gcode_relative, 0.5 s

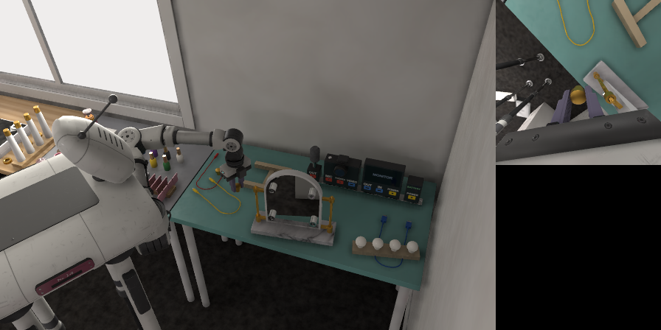R 630 99 234, -2 2 -100, 100 6 -2, 26. Base. Camera 17 -985 1415, 40 64 -66, 81 -58 -8

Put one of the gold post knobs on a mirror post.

G91 G1 X53.9 Y-27.9 Z36.6 A-1.0 B-0.7 C9.2 S17.8
